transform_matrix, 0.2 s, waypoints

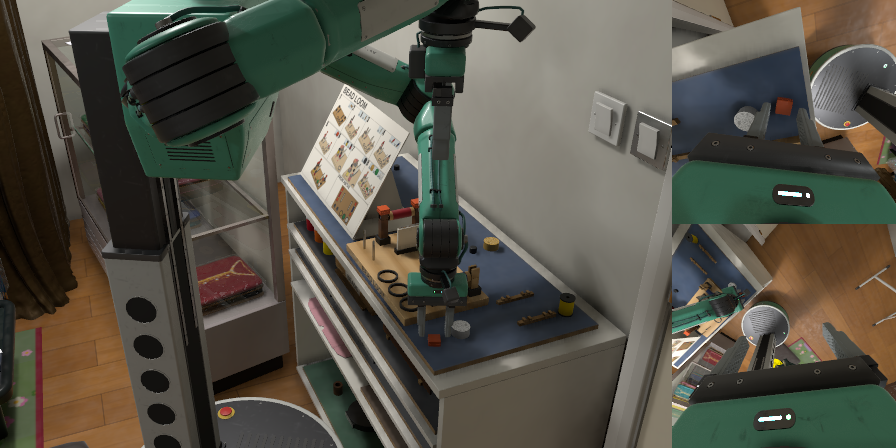R 467 -307 559, 0 0 -100, 0 -100 0, 110. L 476 -66 46, 0 0 -100, -100 -8 0, 40. Base. Camera 460 -1191 911, -13 86 -49, 99 14 -2
right matrix: 1.000 0.000 -0.002 0.467 0.000 -1.000 0.000 -0.307 -0.002 0.000 -1.000 0.559; gripper: 0.110
left matrix: 0.081 -0.997 0.000 0.476 -0.997 -0.081 -0.005 -0.066 0.005 0.001 -1.000 0.046; gripper: 0.040
base: 0.000 0.000 0.000

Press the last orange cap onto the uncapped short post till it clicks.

right matrix: 1.000 0.000 -0.001 0.467 0.000 -1.000 -0.001 -0.306 -0.001 0.001 -1.000 0.559
left matrix: 0.080 -0.997 0.000 0.477 -0.997 -0.080 -0.005 -0.066 0.005 0.000 -1.000 0.030
